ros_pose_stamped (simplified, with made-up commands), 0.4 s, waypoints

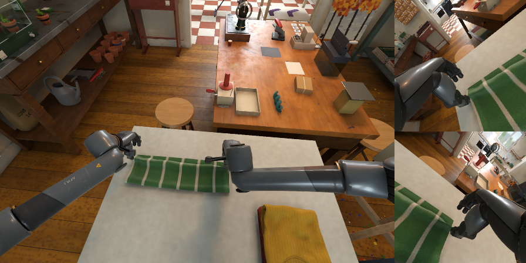R 499 -120 835, -1 -1 -100, 99 -12 -1, 50, tips 17 14 124, 27 80 125, 6 80 124, -16 80 121. L 541 267 835, 0 0 -100, -99 10 0, 50, tips 17 -14 124, 27 -80 124, 6 -80 124, -16 -80 121. Base. Head 0 52. Camera 125 0 1493, 62 0 -79, 0 -100 0
right_pose: {position: {x: 0.4991, y: -0.1199, z: 0.8354}, orientation: {x: 0.749, y: 0.663, z: -0.008, w: 0.002}}
right_gripper: {position: 0.0498}
right_thumb: {thumb_x: 0.0168, thumb_y: 0.0135, thumb_z: 0.1238}
right_index: {index_x: 0.0265, index_y: 0.0797, index_z: 0.1248}
right_middle: {middle_x: 0.0056, middle_y: 0.0800, middle_z: 0.1243}
right_ring: {ring_x: -0.0156, ring_y: 0.0801, ring_z: 0.1210}
left_pose: {position: {x: 0.5413, y: 0.2667, z: 0.8349}, orientation: {x: 0.669, y: -0.743, z: -0.001, w: 0.002}}
left_gripper: {position: 0.0500}
left_thumb: {thumb_x: 0.0169, thumb_y: -0.0136, thumb_z: 0.1235}
left_index: {index_x: 0.0266, index_y: -0.0800, index_z: 0.1244}
left_middle: {middle_x: 0.0056, middle_y: -0.0802, middle_z: 0.1244}
left_ring: {ring_x: -0.0156, ring_y: -0.0801, ring_z: 0.1210}
base: {forward: 0.0000, left: 0.0000, turn_left: 0.000}
head: {pan: -0.001, tilt: 0.906}

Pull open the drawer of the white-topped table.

right_pose: {position: {x: 0.5001, y: -0.1211, z: 0.8520}, orientation: {x: 0.750, y: 0.662, z: -0.011, w: 0.002}}
right_gripper: {position: 0.0496}
right_thumb: {thumb_x: 0.0169, thumb_y: 0.0137, thumb_z: 0.1238}
right_index: {index_x: 0.0266, index_y: 0.0804, index_z: 0.1242}
right_middle: {middle_x: 0.0056, middle_y: 0.0800, middle_z: 0.1242}
right_ring: {ring_x: -0.0160, ring_y: 0.0802, ring_z: 0.1210}
left_pose: {position: {x: 0.5426, y: 0.2669, z: 0.8508}, orientation: {x: 0.669, y: -0.744, z: -0.006, w: 0.001}}
left_gripper: {position: 0.0501}
left_thumb: {thumb_x: 0.0170, thumb_y: -0.0134, thumb_z: 0.1235}
left_index: {index_x: 0.0266, index_y: -0.0796, index_z: 0.1245}
left_middle: {middle_x: 0.0056, middle_y: -0.0802, middle_z: 0.1242}
left_ring: {ring_x: -0.0155, ring_y: -0.0800, ring_z: 0.1208}
base: {forward: 0.0000, left: 0.0000, turn_left: -0.001}
head: {pan: 0.001, tilt: 0.906}
